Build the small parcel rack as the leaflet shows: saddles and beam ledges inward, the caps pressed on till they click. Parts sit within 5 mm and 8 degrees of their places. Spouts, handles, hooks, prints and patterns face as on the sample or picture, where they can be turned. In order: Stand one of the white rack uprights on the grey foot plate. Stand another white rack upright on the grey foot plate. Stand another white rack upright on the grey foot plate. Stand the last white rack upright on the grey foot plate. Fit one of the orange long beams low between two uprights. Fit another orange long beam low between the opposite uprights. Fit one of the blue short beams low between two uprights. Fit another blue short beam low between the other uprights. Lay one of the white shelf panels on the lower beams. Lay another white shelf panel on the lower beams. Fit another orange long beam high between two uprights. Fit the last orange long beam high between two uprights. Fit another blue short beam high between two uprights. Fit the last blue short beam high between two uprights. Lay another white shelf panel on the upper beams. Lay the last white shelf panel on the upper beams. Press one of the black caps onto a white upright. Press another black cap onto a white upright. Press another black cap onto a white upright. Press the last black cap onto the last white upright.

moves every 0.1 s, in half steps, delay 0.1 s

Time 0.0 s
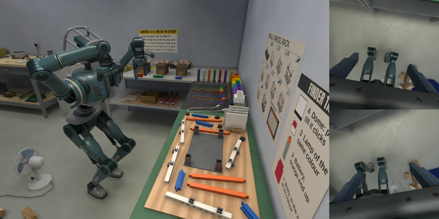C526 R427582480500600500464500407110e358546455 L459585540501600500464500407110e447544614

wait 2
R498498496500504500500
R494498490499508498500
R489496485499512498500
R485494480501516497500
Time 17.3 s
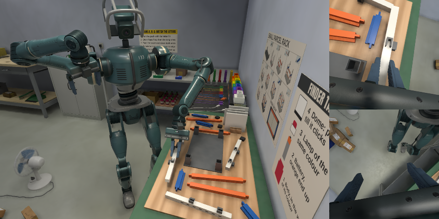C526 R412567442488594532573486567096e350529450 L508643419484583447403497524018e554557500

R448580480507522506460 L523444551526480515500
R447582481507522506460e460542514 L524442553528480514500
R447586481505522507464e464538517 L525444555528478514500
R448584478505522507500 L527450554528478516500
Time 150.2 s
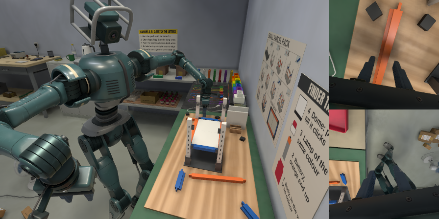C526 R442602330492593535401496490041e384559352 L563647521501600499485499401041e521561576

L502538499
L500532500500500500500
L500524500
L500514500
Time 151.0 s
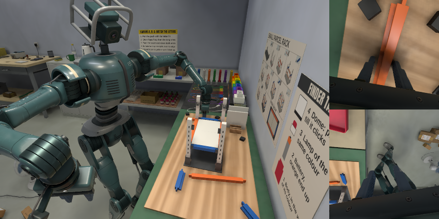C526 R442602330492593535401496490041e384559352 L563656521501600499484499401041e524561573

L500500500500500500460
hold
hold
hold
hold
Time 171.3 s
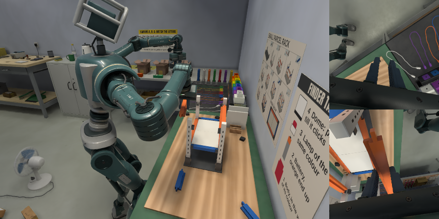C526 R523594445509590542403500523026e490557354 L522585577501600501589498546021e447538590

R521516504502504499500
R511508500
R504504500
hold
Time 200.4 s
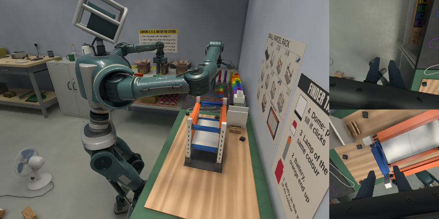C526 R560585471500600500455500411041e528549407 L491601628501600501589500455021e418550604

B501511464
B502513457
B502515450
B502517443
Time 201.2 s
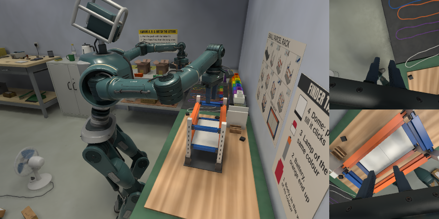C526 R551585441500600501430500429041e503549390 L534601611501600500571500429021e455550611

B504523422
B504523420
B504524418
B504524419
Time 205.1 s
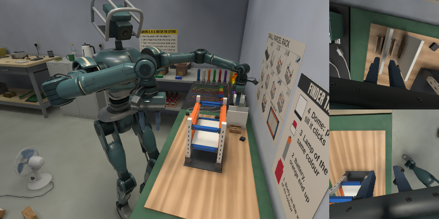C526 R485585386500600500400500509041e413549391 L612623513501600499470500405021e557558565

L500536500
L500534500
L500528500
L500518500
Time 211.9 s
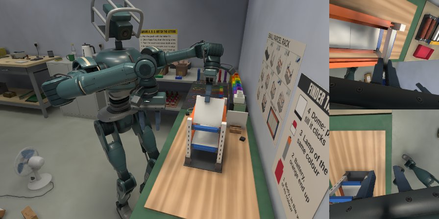C526 R485585386500600500400500509041e413549391 L543580429486590459474457414007e554541526

L491504495
L493502494499500498500
L495502493
L497500493
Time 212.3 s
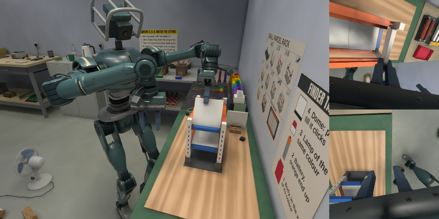C526 R485585386500600500400500509041e413549391 L542581428488590459473457414007e554541526

L498500494
hold
hold
hold
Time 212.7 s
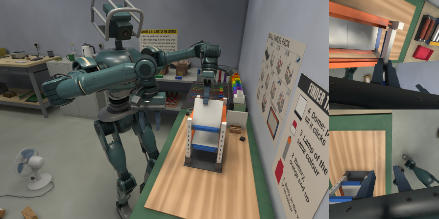C526 R485585386500600500400500509041e413549391 L541581427488590459473457414007e554541525

L500500500500500500510
hold
hold
hold
L501500502500500500529
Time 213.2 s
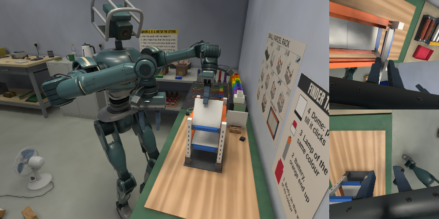C526 R485585386500600500400500509041e413549391 L541581427488590459473457414017e554541525

L503502507
L505506517
L509510527
L510518530
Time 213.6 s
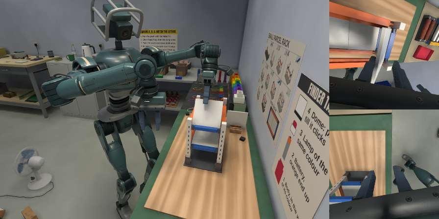C526 R485585386500600500400500509041e413549391 L542582430488590459473457414046e555541528

L509526531
L507534527
L507540523
L505540517e505510517
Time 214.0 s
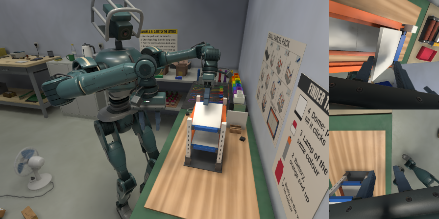C526 R485585386500600500400500509041e413549391 L544588436488590459474457414046e557545535

L503538512
L502536510
L502534506
L502528504
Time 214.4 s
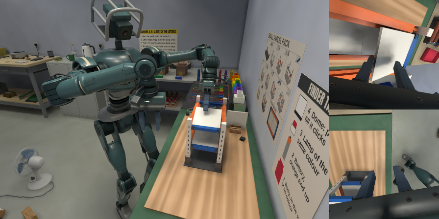C526 R485585386500600500400500509041e413549391 L545595439488590459473457414046e558547537

L501524502
L501518502
L502514504
L500506506
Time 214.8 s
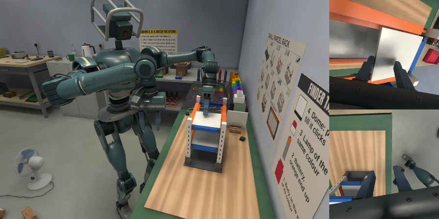C526 R485585386500600500400500509041e413549391 L545601439488590459473457414046e558550538

L502498510
L505488511
L505476511
L502472510
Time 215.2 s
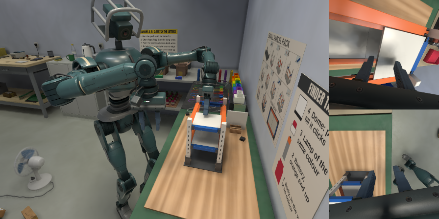C526 R485585386500600500400500509041e413549391 L546600441488590459473457414046e559549540

L501478508
L502488504
L501494502
L500498500
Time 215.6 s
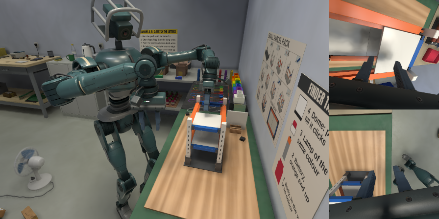C526 R485585386500600500400500509041e413549391 L546596443488590459473457414046e558548541

hold
hold
L515500505502500499476
L536498509506500498500
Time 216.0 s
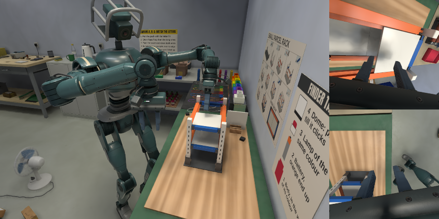C526 R485585386500600500400500509041e413549391 L548596443488590459473457414043e558548541

L565494516512498497500
L588492524516500496500
L600492528517500495500e496488486
L603494533517500495500e496484480
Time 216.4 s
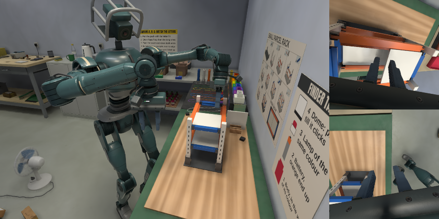C526 R485585386500600500400500509041e413549391 L566594448491595469473468409022e558547539

L595500545519500494500e497492488
L586510562523500493500
L575522577524500490500
L567532587525500492500
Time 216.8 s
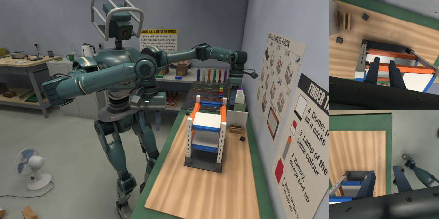C526 R485585386500600500400500509041e413549391 L585596461496599485471484406022e558546539

L557540589521498493500
L549550588515498494500
L542556586509500496500
L539560583506500498500
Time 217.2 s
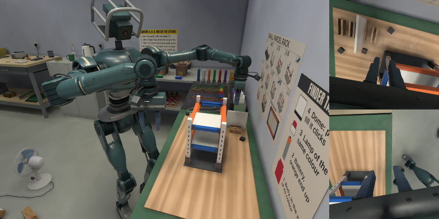C526 R485585386500600500400500509041e413549391 L595605478500600496472496404022e559548545

L535558579504500498500
L531556569504500498500
L520546548
L511534526
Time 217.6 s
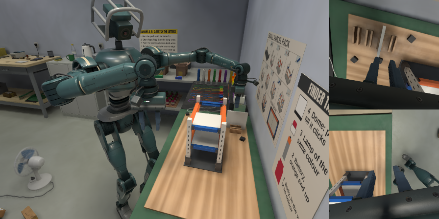C526 R485585386500600500400500509041e413549391 L603618494501600499471499404022e559554555

L505520511
L502512504
L500506500
hold
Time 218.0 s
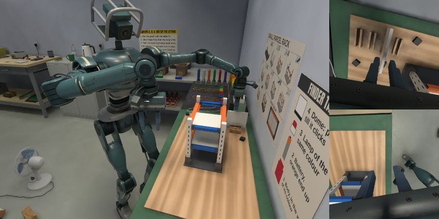C526 R485585386500600500400500509041e413549391 L604622496501600499471499404022e559556557

hold
hold
L502506499e500496496
L502514499e501496493
L500526500e503506492
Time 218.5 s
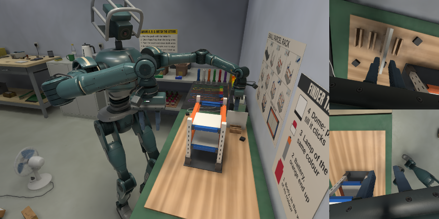C526 R485585386500600500400500509041e413549391 L604623496501600499471499404022e559556556

L500536500502500499500
L500536500
L500528500
L500518500
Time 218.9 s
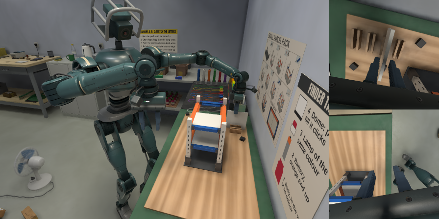C526 R485585386500600500400500509041e413549391 L604630496501600500471500404022e559558555

L500508500
hold
L500502500500500500478
hold
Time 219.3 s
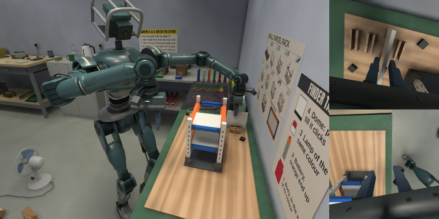C526 R485585386500600500400500509041e413549391 L604632496501600500471500404022e559559555

L500500500
hold
hold
L500496500
L500490500
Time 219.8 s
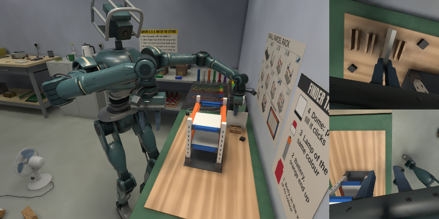C526 R485585386500600500400500509041e413549391 L604632496501600500471500404006e559559555

L500480500
L500470500
L500460500
L500456500
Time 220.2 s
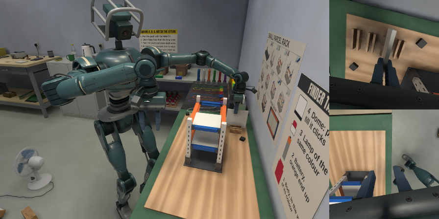C526 R485585386500600500400500509041e413549391 L604627496501600500471500404006e559557556

L500466500
L500478500
hold
hold
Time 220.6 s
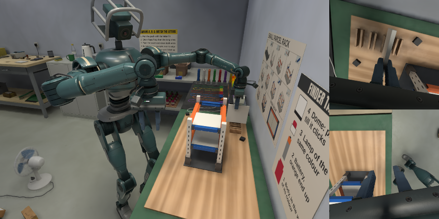C526 R485585386500600500400500509041e413549391 L604621496501600500471500404006e559555557

hold
L494486496498500501500
L484468492496500502500
L472444486494500502500
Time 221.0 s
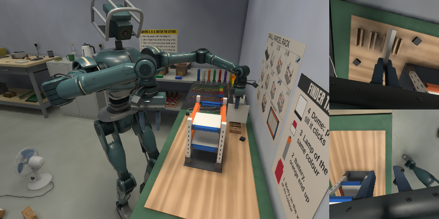C526 R485585386500600500400500509041e413549391 L603620496501600499471500404006e559555557

L461424479493500503500
L453410476491500504500
L451406477490500506500
L452404474490500506500e491464510
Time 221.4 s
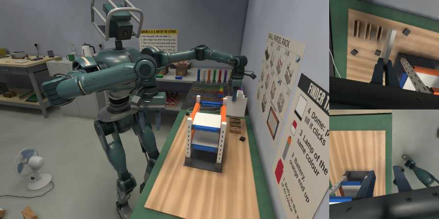C526 R485585386500600500400500509041e413549391 L594602491498600493471493404006e558549561

L452406474489502505500
L451406475491502504500
L451408477492500506500
L452412472489500505500
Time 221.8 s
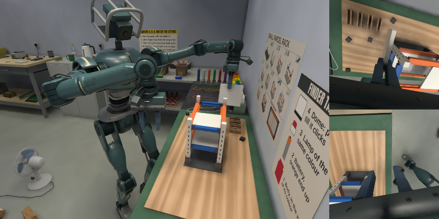C526 R485585386500600500400500509041e413549391 L585583487495599486471485405006e556543562

L449418465487500505500
L443438452483500507500
L438464439482500508500
L432494431482502510500e501496482
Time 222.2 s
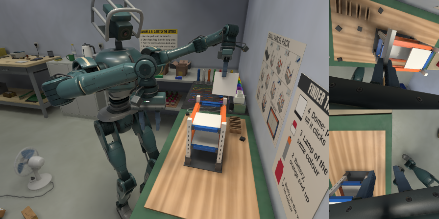C526 R485585386500600500400500509041e413549391 L571565477490596475472473408006e556538558

L431518427482502510500e503500481
L438532435483500507500
L445540445487500505500
L463538463493500503500
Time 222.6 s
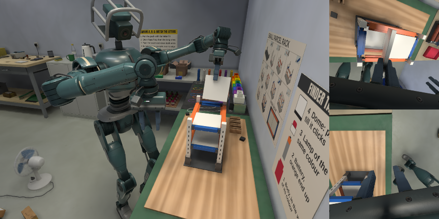C526 R485585386500600500400500509041e413549391 L558568464485592464473462412006e556538556

L481530480496500502500
L492520492
L499512498
hold
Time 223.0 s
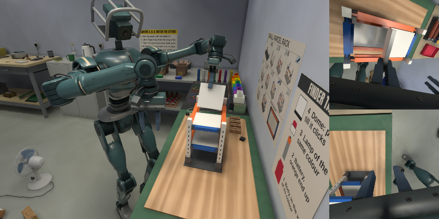C526 R485585386500600500400500509041e413549391 L552575458483591461474458413006e557541554

hold
hold
L500502500
L500504500
L499508498498500501500
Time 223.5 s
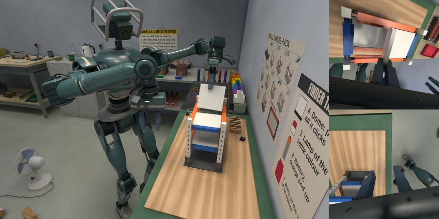C526 R485585386500600500400500509041e413549391 L553576458483591461474458413006e557541554

L499512498
L501512497
L503508497
L501504497499500498500
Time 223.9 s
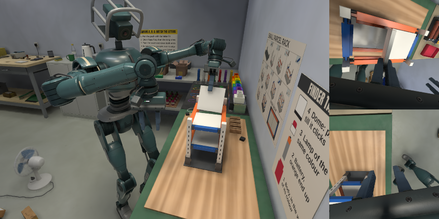C526 R485585386500600500400500509041e413549391 L553578458483590460474457413006e558543554

L499504498498498496500
L497504499498498496500
L495504498498498496500
L494504496498498496500
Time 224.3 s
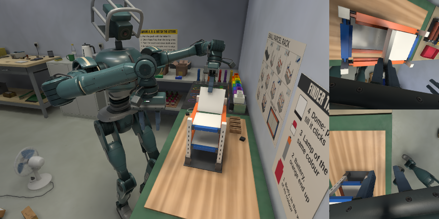C526 R485585386500600500400500509041e413549391 L552579457485590460474457414006e557543554

L494504496498498496500
L495502493
L494502492
L497502493
